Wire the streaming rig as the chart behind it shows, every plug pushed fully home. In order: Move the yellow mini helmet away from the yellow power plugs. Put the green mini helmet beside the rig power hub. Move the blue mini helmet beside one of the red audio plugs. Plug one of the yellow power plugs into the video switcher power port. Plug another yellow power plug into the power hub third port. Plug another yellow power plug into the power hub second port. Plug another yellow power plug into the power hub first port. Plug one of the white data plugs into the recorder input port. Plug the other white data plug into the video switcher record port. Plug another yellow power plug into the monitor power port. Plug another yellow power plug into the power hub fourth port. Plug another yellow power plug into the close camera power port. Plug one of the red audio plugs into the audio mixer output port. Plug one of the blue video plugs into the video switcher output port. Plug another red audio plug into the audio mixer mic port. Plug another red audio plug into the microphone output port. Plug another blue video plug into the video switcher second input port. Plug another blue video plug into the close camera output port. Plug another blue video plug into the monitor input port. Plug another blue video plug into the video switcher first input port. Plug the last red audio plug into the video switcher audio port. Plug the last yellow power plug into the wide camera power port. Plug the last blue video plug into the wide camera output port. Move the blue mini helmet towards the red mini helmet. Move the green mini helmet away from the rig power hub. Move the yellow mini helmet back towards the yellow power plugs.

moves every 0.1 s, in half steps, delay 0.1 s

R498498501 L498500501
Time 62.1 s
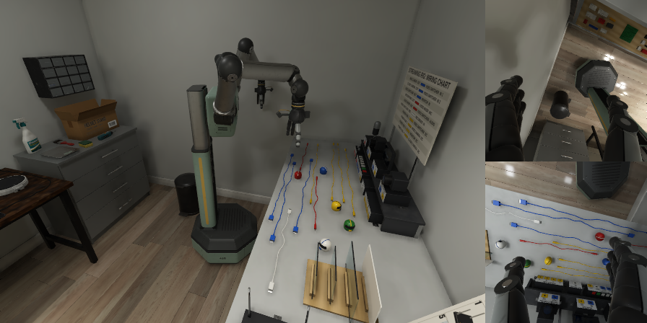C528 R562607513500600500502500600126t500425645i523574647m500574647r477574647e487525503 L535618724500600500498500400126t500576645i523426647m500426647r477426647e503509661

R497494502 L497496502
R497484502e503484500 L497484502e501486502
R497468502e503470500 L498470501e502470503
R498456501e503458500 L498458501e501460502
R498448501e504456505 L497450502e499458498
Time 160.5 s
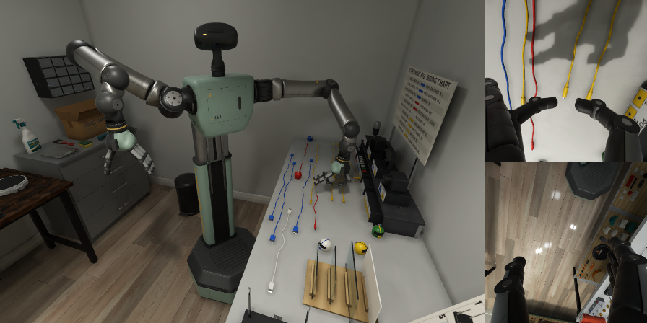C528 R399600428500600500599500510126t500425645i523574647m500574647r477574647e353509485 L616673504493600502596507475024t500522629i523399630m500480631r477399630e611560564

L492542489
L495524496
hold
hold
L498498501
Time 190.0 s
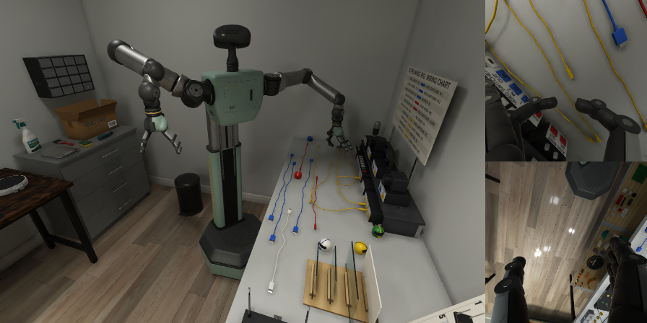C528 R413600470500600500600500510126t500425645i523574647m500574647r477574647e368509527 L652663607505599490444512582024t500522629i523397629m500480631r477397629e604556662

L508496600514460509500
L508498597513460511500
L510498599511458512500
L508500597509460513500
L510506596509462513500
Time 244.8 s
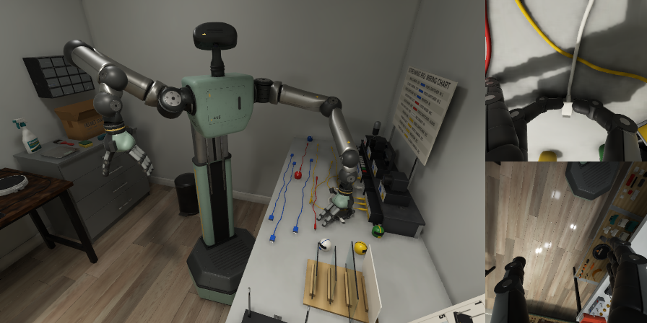C528 R398600426500600500599500510126t500425645i523574647m500574647r477574647e353509483 L609691459497599488598505521010t500517627i523402633m500489630r477404634e604573528

L500476503i500507505m500532472r500507504
L500468503i500505504m500532471r500507504
L498462501r500507504
L498462501i500503502r500507504
L498474501i500501501r500507504
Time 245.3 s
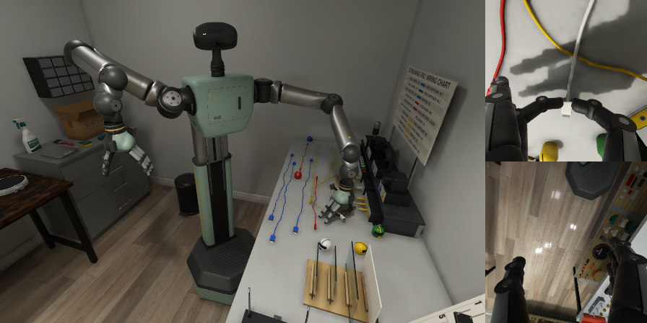C528 R398600426500600500599500510126t500425645i523574647m500574647r477574647e353509483 L609684460497599488598505521010t500517628i523410640m500489631r477413641e606570531

hold
Lm500533470r500504502
hold
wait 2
Li500490492r500487493
Li500489491r500479486
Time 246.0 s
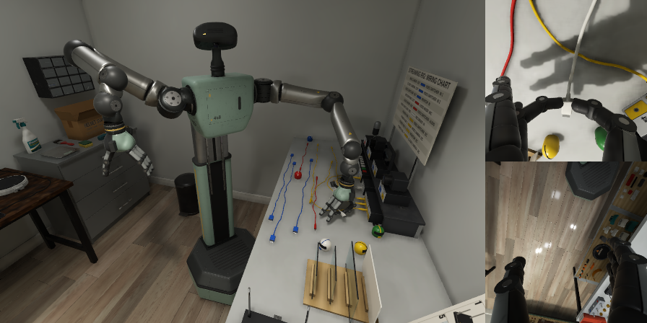C528 R398600426500600500599500510126t500425645i523574647m500574647r477574647e353509483 L609681460497599488598505521010t500517628i523412640m500489631r477421645e606568532

Li500488490r500479486
Li500491492r500485488
hold
hold
hold
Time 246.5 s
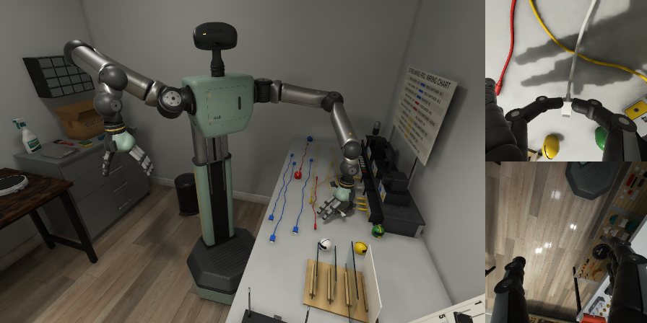C528 R398600426500600500599500510126t500425645i523574647m500574647r477574647e353509483 L609681460497599488598505521010t500517628i523398629m500489631r477398629e606568531

hold
hold
L503472510
L508446521498496501500e513464528
L514430537498488501500e518460546
L519432553501480502500e516466560
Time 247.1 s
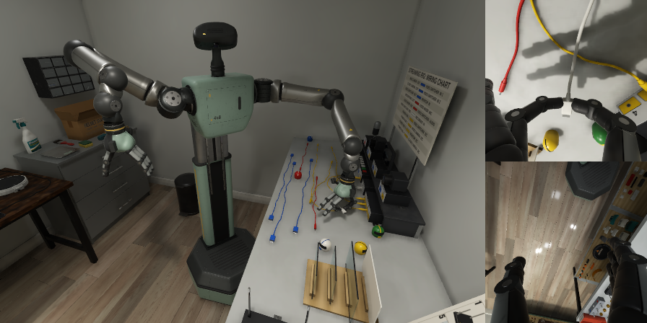C528 R398600425500600500599500510126t500425645i523574647m500574647r477574647e353509483 L610676461497599487597505523010t500517628i523397628m500489631r477396628e608564535

L527446572501474502500
L532464585500472500500
L533484594501472502500
L536492595501472502500
L535498596501472502500
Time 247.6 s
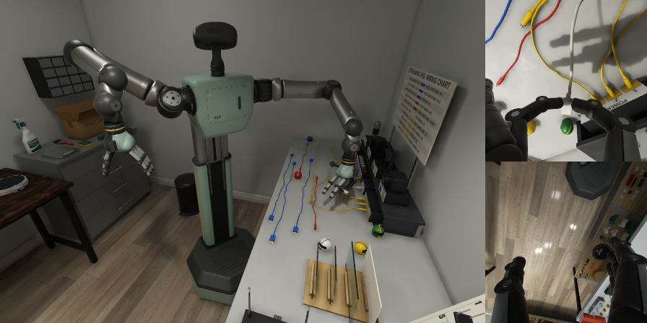C528 R398600426500600500599500510126t500425645i523574647m500574647r477574647e353509483 L618663481500599487589506545010t500517628i523397628m500489631r477396628e611559558

L533500594500472500500
L533500597500472500500
L534500599501472502500
L534500599501474502500
L535500596500476500500
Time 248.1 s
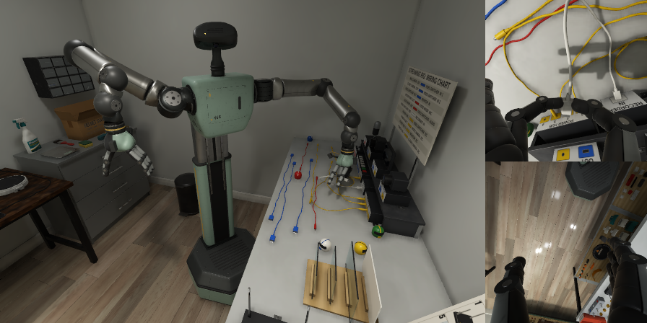C528 R398600426500600500599500510126t500425645i523574647m500574647r477574647e353509482 L628663507502599488574507567010t500517628i523397628m500489631r477396628e608560582

L533500597500474500500
L534498599500474500500
L535498596500476500500
L534500599500476500500e466508559
L535504596500476500500e467510551
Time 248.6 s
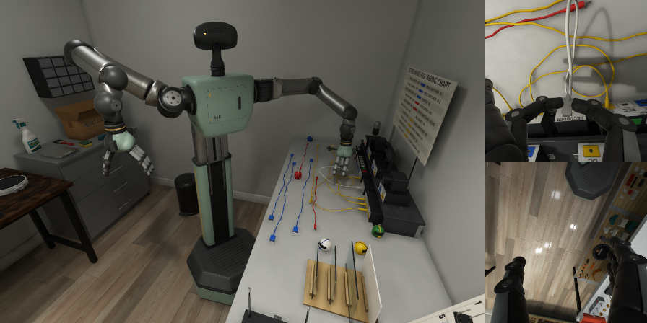C528 R398600426500600500599500510126t500425645i523574647m500574647r477574647e353509482 L638664534504599488556507583010t500517628i523397628m500489631r477396628e600561601

L539506592500476500500e475510538
L549516585503478500500
L552532576504480502500
L552552551503486500500
L550566525502490499500
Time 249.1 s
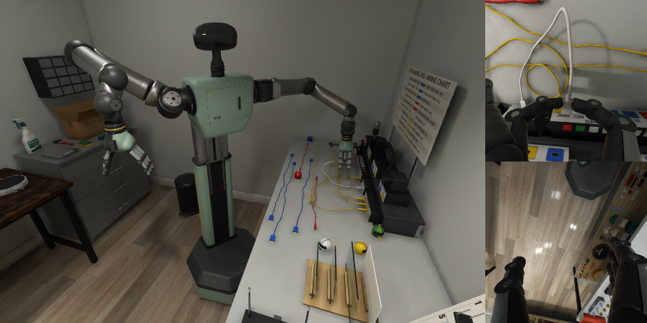C528 R398600426500600500599500510126t500425645i523574647m500574647r477574647e353509482 L651668558505599490537507593010t500517628i523397628m500489631r477396628e596563608

L541566505
L529558496500498497500
L518542494
L512528496
L506514498
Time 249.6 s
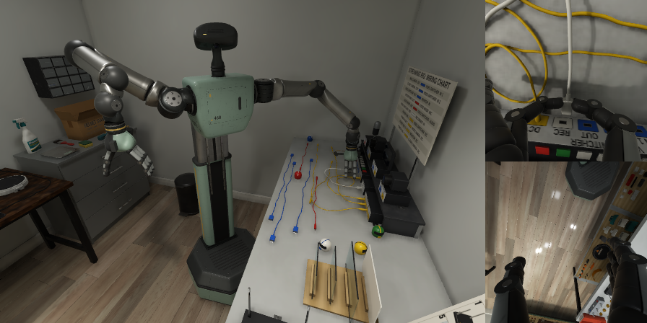C528 R399600426500600500599500510126t500425645i523574647m500574647r477574647e353509482 L661685560506599491532507594010t500517628i523397628m500489631r477396628e604565593

hold
hold
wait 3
L497498500
hold
L497498500
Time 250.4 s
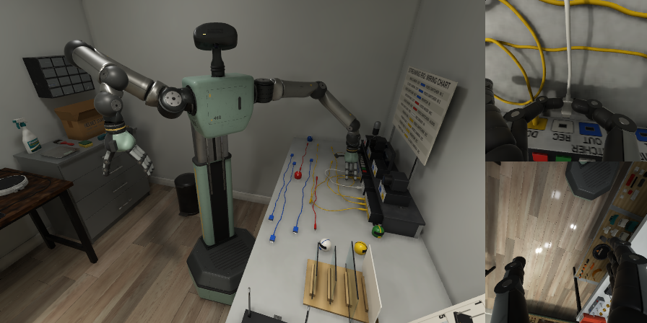C528 R399600426500600500599500510126t500425645i523574647m500574647r477574647e353509482 L662687559506599491532507594010t500517628i523397628m500489631r477396628e605565591

hold
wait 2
L505496496499502498500
L511496492499504496500
L516496491
L517496493
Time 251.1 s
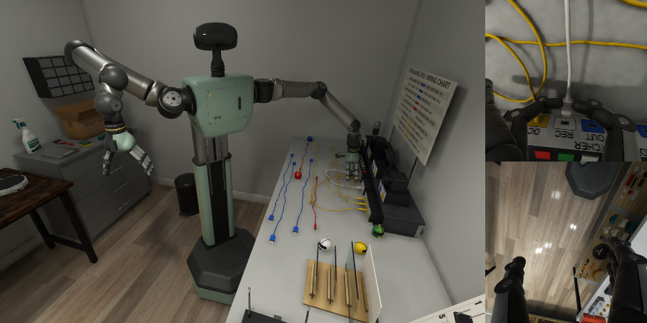C528 R399600426500600500599500510126t500425645i523574647m500574647r477574647e353509482 L664687558508599491534506594010t500517628i523397628m500489631r477396628e605565590

L514498495
L509498499
L507498500
L503498498
L503498498
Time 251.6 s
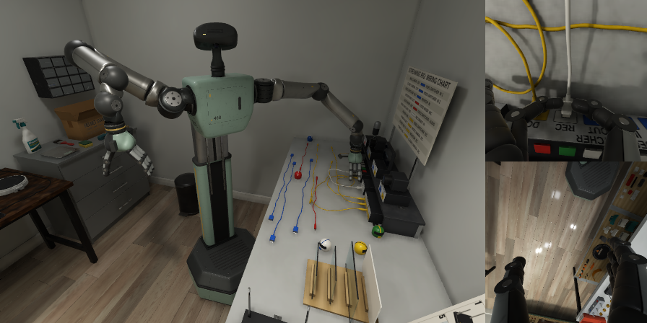C528 R399600426500600500599500510126t500425645i523574647m500574647r477574647e353509482 L667687557508599491534506594010t500517628i523397628m500489631r477396628e607566586

L506496498
L506498498
L508498497
L513496493
L517496493
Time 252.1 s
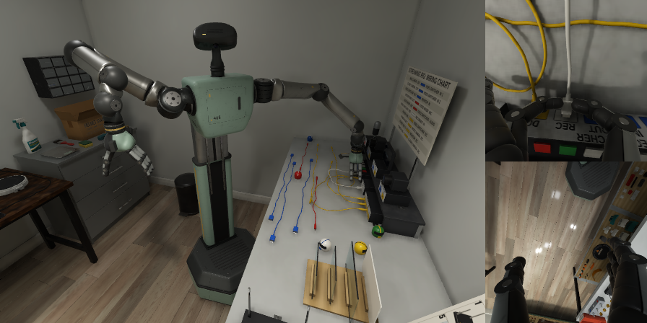C528 R398600426500600500599500510126t500425645i523574647m500574647r477574647e353509482 L668687557507599491534506594010t500517628i523397628m500489631r477396628e607567584

L519498492
L522498489
L526498489
L528498487
L525498487
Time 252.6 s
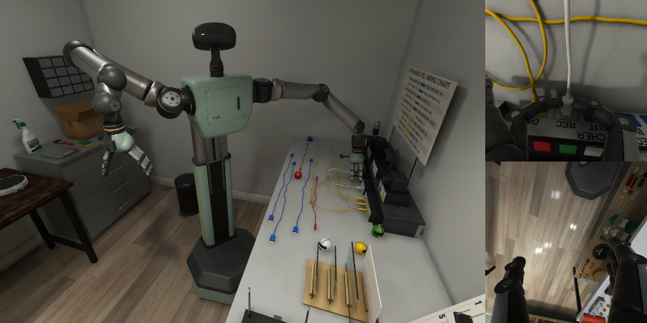C528 R398600426500600500599500510126t500425645i523574647m500574647r477574647e353509482 L669687556507599491533506594010t500517628i523397628m500489631r477396628e608568582

hold
L516498491r500500501
L511498495
Lr500501502
Lr500500501
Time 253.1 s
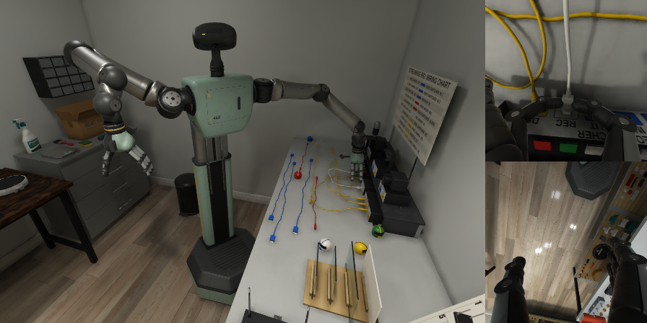C528 R398600426500600500599500510126t500425645i523574647m500574647r477574647e353509482 L670687556507599491534506594010t500517628i523397628m500489631r477397628e608568582

hold
Lr500500499
L511498495t500483489m500527479
L506500498t500494497m500511494r500501501
L502500503498500501500t500501500m500501500r500502502
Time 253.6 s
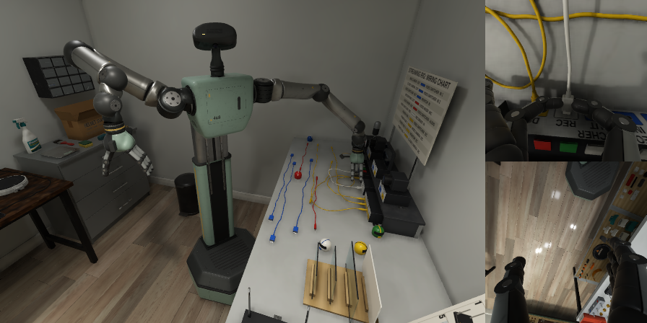C528 R398600426500600500599500510126t500425645i523574647m500574647r477574647e353509482 L670687556507599491534506594010t500517628i523397628m500489631r477397628e608568582

L496502505492500503500m500499500
L489504505485498506500t500501500r500500501
L480502507480498507500t500501500
L480500507482498506500t500503499m500498499r500499499
L486498505490498503500t500503499
